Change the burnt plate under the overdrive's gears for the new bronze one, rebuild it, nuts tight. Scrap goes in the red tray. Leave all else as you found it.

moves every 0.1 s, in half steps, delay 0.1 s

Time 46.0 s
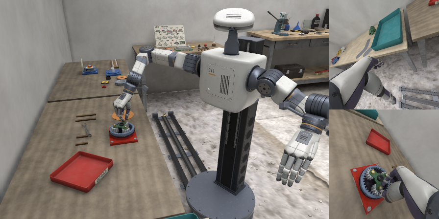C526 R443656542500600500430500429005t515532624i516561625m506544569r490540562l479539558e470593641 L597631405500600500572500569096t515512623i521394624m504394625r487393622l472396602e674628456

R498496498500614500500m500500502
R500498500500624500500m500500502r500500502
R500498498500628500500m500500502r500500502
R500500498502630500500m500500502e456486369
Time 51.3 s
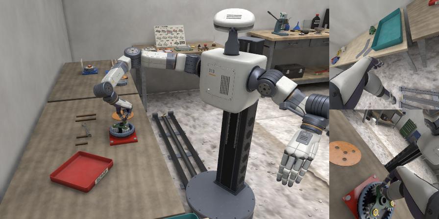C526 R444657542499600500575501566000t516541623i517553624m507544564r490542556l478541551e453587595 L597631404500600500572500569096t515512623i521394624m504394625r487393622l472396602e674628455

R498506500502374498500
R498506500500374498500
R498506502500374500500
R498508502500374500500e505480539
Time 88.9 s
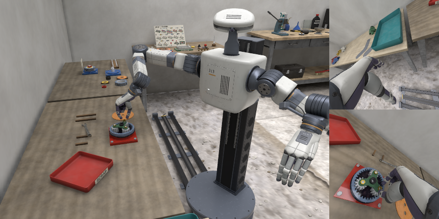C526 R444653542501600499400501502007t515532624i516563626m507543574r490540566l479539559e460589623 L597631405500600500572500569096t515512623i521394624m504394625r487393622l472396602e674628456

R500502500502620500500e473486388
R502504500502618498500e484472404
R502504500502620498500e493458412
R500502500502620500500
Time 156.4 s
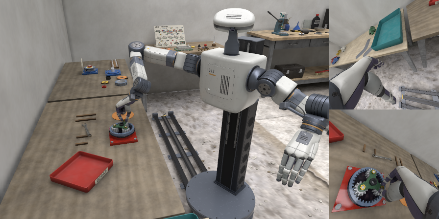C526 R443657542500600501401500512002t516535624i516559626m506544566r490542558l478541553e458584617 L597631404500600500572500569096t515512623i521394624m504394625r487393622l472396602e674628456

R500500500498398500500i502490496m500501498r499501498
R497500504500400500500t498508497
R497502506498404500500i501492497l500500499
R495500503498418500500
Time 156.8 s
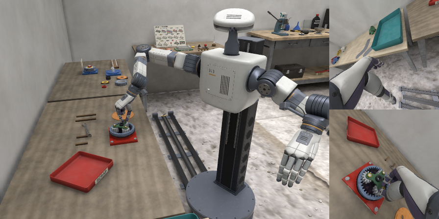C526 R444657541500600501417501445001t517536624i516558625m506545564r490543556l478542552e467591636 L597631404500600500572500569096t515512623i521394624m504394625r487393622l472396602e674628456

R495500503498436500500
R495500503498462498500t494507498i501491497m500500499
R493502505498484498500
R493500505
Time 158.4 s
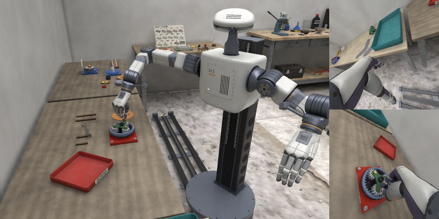C526 R444655542500600500451500413000t516539623i517554624m506543573r490540565l478539559e472594643 L597631405500600500572500569096t515512623i521394624m504394625r487393622l472396602e674628456

Rt500498500i500503500m499500500r501500500l501500500
Rt499492501i498508501m500500501r500499501l500500501
Rt499491501i498509501m500500502
Rm500500501l500500501
Rt500497501
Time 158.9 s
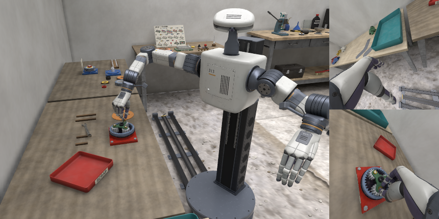C526 R444654542500600500451500413003t515534624i516560625m506544574r490540565l479539559e472594643 L597631405500600500572500569096t515512623i521394624m504394625r487393622l472396602e674628456

Ri500501500
hold
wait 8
R500498500500524500500
R500494500500550500500
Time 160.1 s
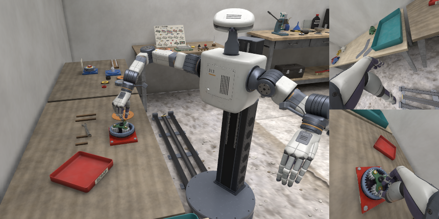C526 R443654542500600500450500413007t515531625i516562625m506544574r490540566l479539559e472594643 L597631405500600500572500569096t515512623i521394624m504394625r487393622l472396602e674628456

R500494500500576500500
R500494500500592500500e465492455
R500496498500606500500
R500500498502618500500
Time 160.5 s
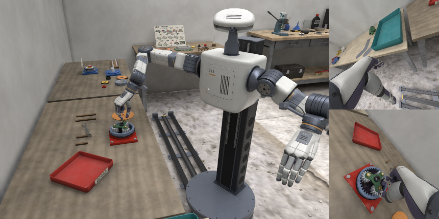C526 R444653542501600500413500451007t515531625i516562625m506544574r490540566l479539559e468593639 L597631405500600500572500569096t515512623i521394624m504394625r487393622l472396602e674628456

R500502498502626500500
R500502498502628500500e447476371
R500504500502628500500
R500502500502628500500e472470380
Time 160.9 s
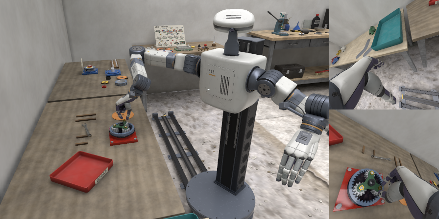C526 R444654542500600499405501532007t515531625i516562625m506544574r490540566l479539559e457589618 L597631405500600500572500569096t515512623i521394624m504394625r487393622l472396602e674628455

R502504500502628498500e484454392
R500502498502628498500e494446406
R500502500502628498500
R500500498502630500500e496504453
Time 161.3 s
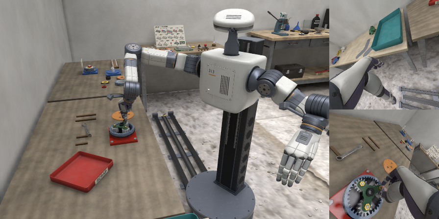C526 R444655542500600499463501593007t515531625i516562625m506544574r490540566l479539559e453582597 L597631405500600500572500569096t515512623i521394624m504394625r487393622l472396602e674628455

R500504500500628498500
R498504500500628500500
R500506502500628500500e498522514
R500508500500628500500
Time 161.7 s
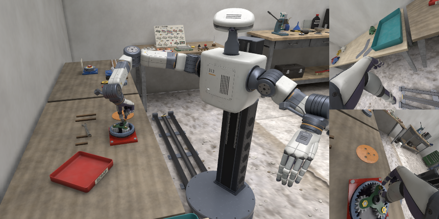C526 R444655541500600500548500588007t515531625i516562625m506544574r490540566l479539559e453585591 L597631405500600500572500569096t515512623i521394624m504394625r487393622l472396602e674628456

R500510500500614500500
R498512502500590500500
R500508502498560500500e502504533
R500504500498528500500
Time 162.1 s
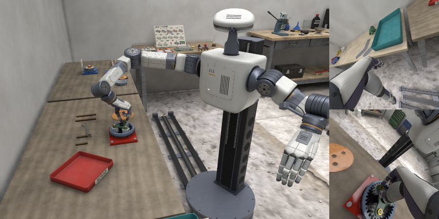C526 R443657541500600501594500534007t515531625i516562625m506544574r490540566l479539559e453588598 L597631405500600500572500569096t515512623i521394624m504394625r487393622l472396602e674628456

hold
hold
hold
R500500500500486500500
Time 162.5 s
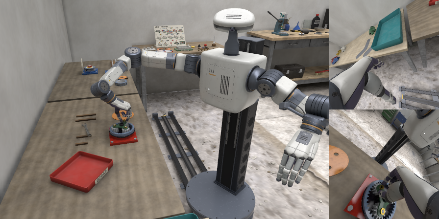C526 R444657541500600500596500527007t515531625i516562625m506544574r490540566l479539559e453588600 L597631404500600500572500569096t515512623i521394624m504394625r487393622l472396602e674628456

R502502500500472500500
R502502498500450500500
R500502498500436500500
R500502500500440500500
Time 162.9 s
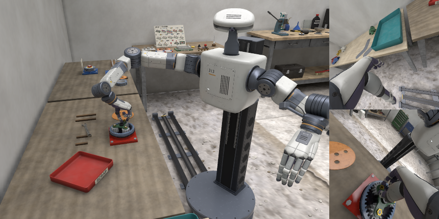C526 R444658541500600500587500549007t515531625i516562625m506544574r490540566l479539559e453588597 L597631405500600500572500569096t515512623i521394624m504394625r487393622l472396602e674628456

R500502500500456500500
R500500500502476500500
R500500500
hold
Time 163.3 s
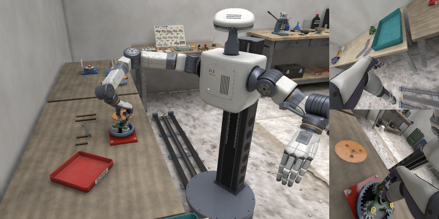C526 R444658541500600500571500570007t515531625i516562625m506544574r490540566l479539559e453587593 L597631405500600500572500569096t515512623i521394624m504394625r487393622l472396602e674628456

hold
Rt500506500i500496501
hold
Rt500506500i500494500
R500502500t501503499i501495498
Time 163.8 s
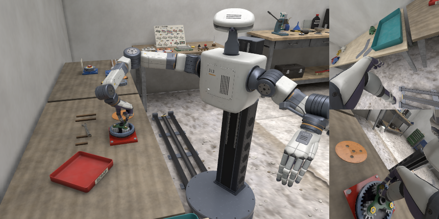C526 R444658541500600500571500570003t515534625i515560626m506544574r490540566l479539559e453587593 L597631405500600500572500569096t515512623i521394624m504394625r487393622l472396602e674628456

Rt501508497i502491496m500500498r500501498l500500498
Rt501509496i502490496m500500497r500500497l501500497
R500500500498492500500t501510496m500500497r500500497
R500500500500484500500t501512496i502488496m500500497r500500497l501501497
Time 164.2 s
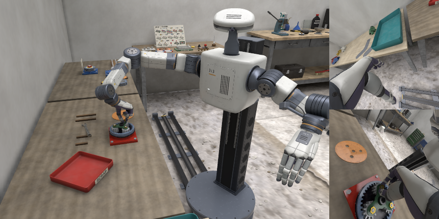C526 R444658541500600500571500570001t515535624i516559625m506544573r490540564l479539558e453587593 L597631405500600500572500569096t515512623i521394624m504394625r487393622l472396602e674628456

R500498500500476500500m500500497r500500497
R500498500500472500500m500500497l500500498
R500498500500470500500m500500497r500501497l500500498
R500496500500470500500
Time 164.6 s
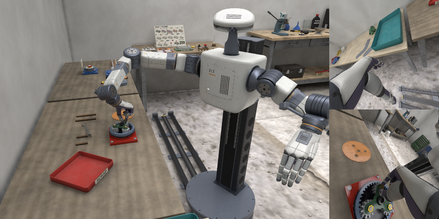C526 R444658541500600500560500580001t516536624i516559625m506544569r490540561l479540555e453587592 L597631404500600500572500569096t515512623i521394624m504394625r487393622l472396602e674628456

R498494500500474500500m500500497r500501497l500501498e501490494
R498494500500478500500
R500492500t498511496m500500497r500501498l500501498
R500490502500494500500
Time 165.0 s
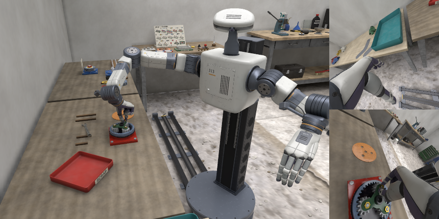C526 R444657541500600500545500589001t517536624i516560626m506544566r490541557l478540552e453586591 L597631405500600500572500569096t515512623i521394624m504394625r487393622l472396602e674628456

R500490500
R500490500t502511497m500501498r499501499l500501499
R500490500
R500492500
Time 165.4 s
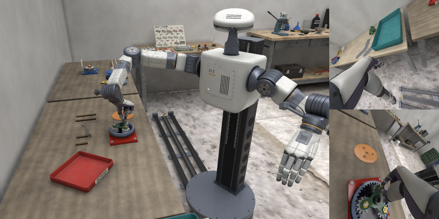C526 R444655541500600500543500590001t513536624i517559626m506545563r490542556l478541551e453585591 L597631405500600500572500569096t515512623i521394624m504394625r487393622l472396602e674628456

hold
Rt504511496r500501500
R500500500
hold
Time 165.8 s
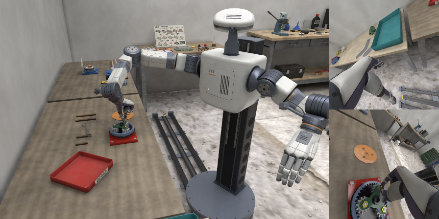C526 R444654541500600500543500590001t514536624i517559626m506545562r490543556l478542550e453584591 L597631405500600500572500569096t515512623i521394624m504394625r487393622l472396602e674628456

hold
R505500509500484500500
R511500520500464500500
R521500534500440502500
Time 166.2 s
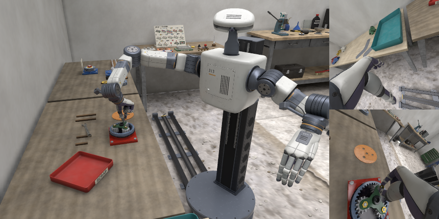C526 R444654542500600500540500592001t516536624i517559626m506545562r490543556l478542550e453584592 L597631404500600500572500569096t515512623i521394624m504394625r487393622l472396602e674628456

R525502545500420502500e506486548
R527506545500408500500e507488552
R523514541502404500500e509492556
R517526531502404500500
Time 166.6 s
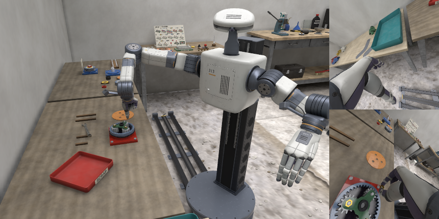C526 R448655549500600500491500600001t516536624i517559626m506545562r490543556l478542550e454582600 L597631405500600500572500569096t515512623i521394624m504394625r487393622l472396602e674628456

R510536522500406500500
R506546511500406498500
R503552505500408500500
R502546500500428500500
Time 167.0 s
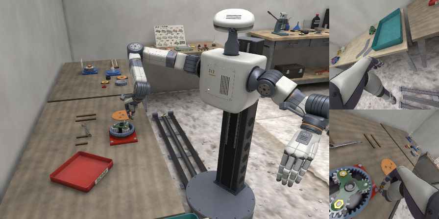C526 R451662554500600500432500573001t516536624i517559626m506545562r490543556l478542550e456584611 L597631404500600500572500569096t515512623i521394624m504394625r487393622l472396602e674628455

R500536500500452500500e508526534
R498526500500476500500
R498518500
R500510500
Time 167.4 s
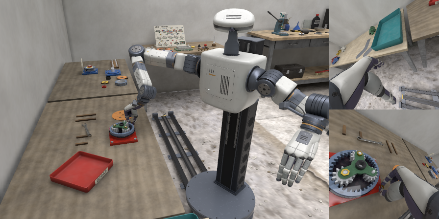C526 R451669554500600500409500542001t516536624i517559626m506545562r490543556l478542550e457589618 L597631405500600500572500569096t515512623i521394624m504394625r487393622l472396602e674628455

hold
hold
R500502500t502508498i501491497
Rt500503499i500497499
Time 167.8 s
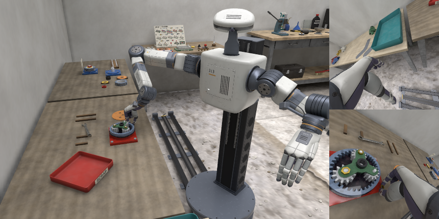C526 R451670554500600500409500542001t516536624i517559626m506545562r490543556l478542550e457589618 L597631405500600500572500569096t515512623i521394624m504394625r487393622l472396602e674628456

Rt500499500i500501500
Rt500497500i500503500
hold
hold
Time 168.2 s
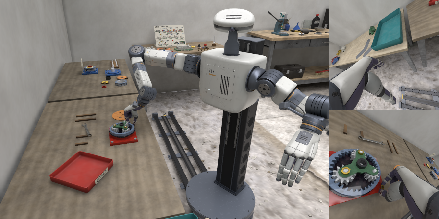C526 R451670554500600500409500542004t515534624i517561626m506545562r490543556l478542550e457589618 L597631405500600500572500569096t515512623i521394624m504394625r487393622l472396602e674628456

hold
Ri500502500
R500498500
R500488500
R500474500m500500501
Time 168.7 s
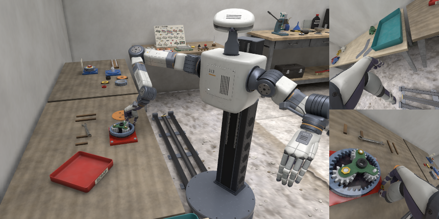C526 R451670554500600500409500542006t516533624i517563625m506545562r490543556l478542550e457589617 L597631405500600500572500569096t515512623i521394624m504394625r487393622l472396602e674628456

R500448500t500499500i499500500m500499505r500499502l500499501
R498428500500506500500m500498507r500498506l501498505
R495432493500534500500m500499505r500499504l501497505
R490450486500566500500r500499506l501499506
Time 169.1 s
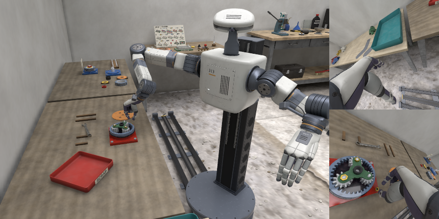C526 R451660554500600500411500545006t515532624i516563625m506544568r490541560l478540554e458587620 L597631405500600500572500569096t515512623i521394624m504394625r487393622l472396602e674628455

R483474479500594500500t500499500m500500502r500499505e478476417
R482490477502608500500m500500502l500500503
R482496477502614500500m500500502e484484414
R483498479500616500500m500500502r500500501l500500501e490488429
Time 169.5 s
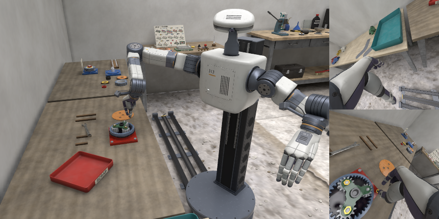C526 R448655551500600500455500589007t515531624i516563625m506543570r490540565l478539558e455583608 L597631404500600500572500569096t515512623i521394624m504394625r487393622l472396602e674628455

R481498479500616500500m500500502e494494452
R483500479500616500500m500500502
R481500479500614500500m500500502
R481500479500614500500m500500502
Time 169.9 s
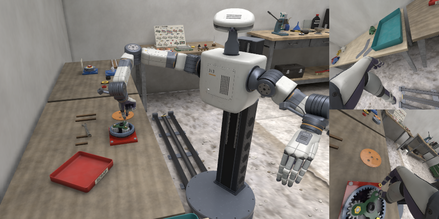C526 R445654546500600500532500595007t515531624i516563625m506543572r490540566l478539559e453583596 L597631404500600500572500569096t515512623i521394624m504394625r487393622l472396602e674628456

R481500479498614500500
R483500479498614500500e500508514
R481498479500616500500e502508527
R481498479500614500500
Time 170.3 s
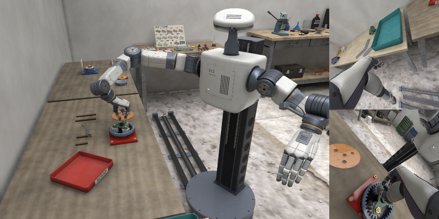C526 R441654542500600500590500544007t515531624i516563625m506543574r490540566l478539559e453586596 L597631405500600500572500569096t515512623i521394624m504394625r487393622l472396602e674628456

R483500479500616502500
R483500481498614502500
R483500479498614502500
R483498479498614500500
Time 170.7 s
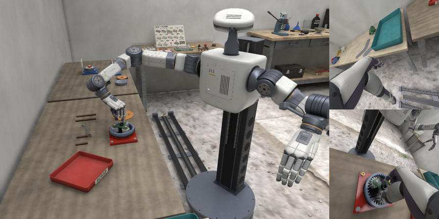C526 R437654537500600500594500467007t515531624i516563625m506543574r490540566l478539559e454588606 L597631405500600500572500569096t515512623i521394624m504394625r487393622l472396602e674628456

R483500479500614500500
R483500479500614502500
R485502479500610502500
R489502482497602504500
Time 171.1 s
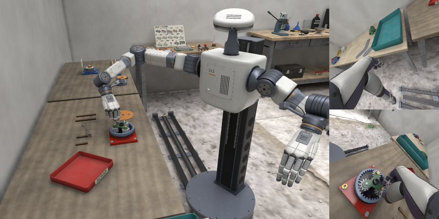C526 R434654533501600501543501410007t515531624i516563625m506543574r490540566l478539559e458589620 L597631405500600500572500569096t515512623i521394624m504394625r487393622l472396602e674628456

R492508486497580504500
R497514491498558502500e511492520
R501512496498532500500
R500506500
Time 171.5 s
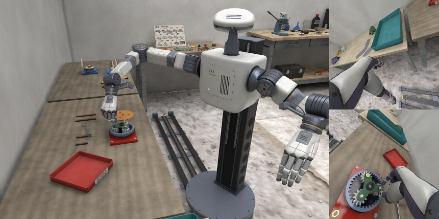C526 R432656531501600500494500400007t515531624i516563625m506543574r490540566l478539559e462588628 L597631405500600500572500569096t515512623i521394624m504394625r487393622l472396602e674628456

hold
hold
hold
Rt500503500i500496500
hold
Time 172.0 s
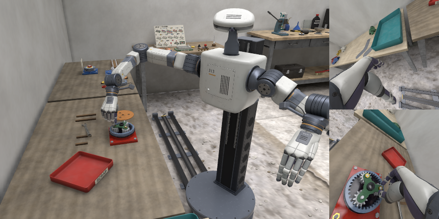C526 R432656531500600500491500400007t515531624i516563625m506543574r490540566l478539559e462588628 L597631405500600500572500569096t515512623i521394624m504394625r487393622l472396602e674628456

R500502500i500496500
R500504500t499503500i500496500
R500508500
R500510500502496502500t500503500
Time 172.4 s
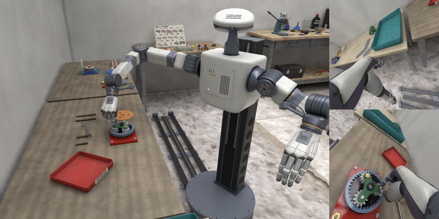C526 R432657531500600500491500400001t515535624i516558625m506543574r490540566l478539559e462588628 L597631405500600500572500569096t515512623i521394624m504394625r487393622l472396602e674628456

R500508500502478502500t501500500i500498499
R500506500502452500500t501504499i501494498m500500499r500500499l501500499
R500508500500426498500t500505498i501493498m500500497r500500497l501500497
R502506498500404498500
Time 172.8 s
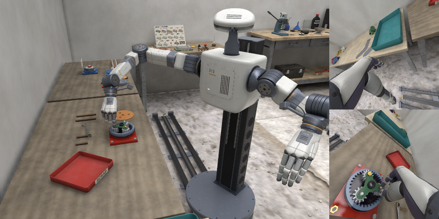C526 R432657531499600500512500401000t516536624i516556625m506543574r490540565l479539559e461589626 L597631405500600500572500569096t515512623i521394624m504394625r487393622l472396602e674628456

R502506500500390498500m500500497r500500497
R502508500502380498500t500504499m500500497r500500497l500501498
R502508502502376498500i501496499m500500497
R502508502502376498500t501504499i501496498m500500497r500500497l500501498
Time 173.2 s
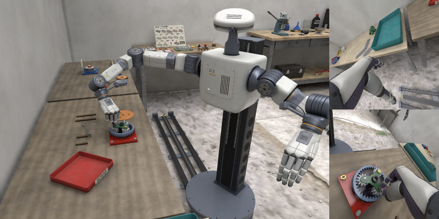C526 R432657530499600500576501435000t516539623i517552624m507544569r490540561l479540555e455591612 L597631405500600500572500569096t515512623i521394624m504394625r487393622l472396602e674628456

R502508502500374498500i501495498m500500497l500501498
R500508502502374498500m500500497r500501497l500501498
R500508502502376500500t500504499m500500497l500501498e500492405
R500508502502374500500
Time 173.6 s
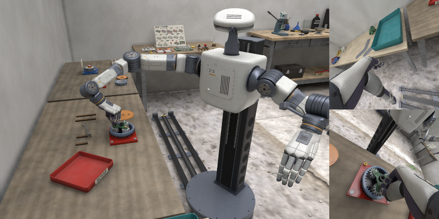C526 R433657530499600499599501513000t517540623i517552624m507544566r490541558l478541553e452592590 L597631405500600500572500569096t515512623i521394624m504394625r487393622l472396602e674628456

R497508504502376500500m500501498r500501498l500500498
R497508504502376498500
R495508503502376500500e504474476
R496508501502376500500e505464495
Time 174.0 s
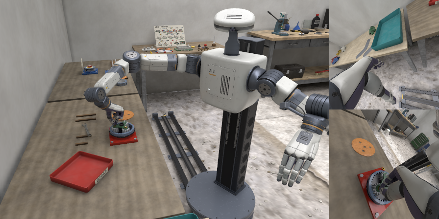C526 R433657531500600499556501583000t517540622i517552624m507545564r490542556l478541551e453589579 L597631405500600500572500569096t515512623i521394624m504394625r487393622l472396602e674628456

R496508501502376500500e503466509
R494508499502374500500m500500499r500501500e502470527
R494508499502376500500e501472543
R494508499500376500500e500476557
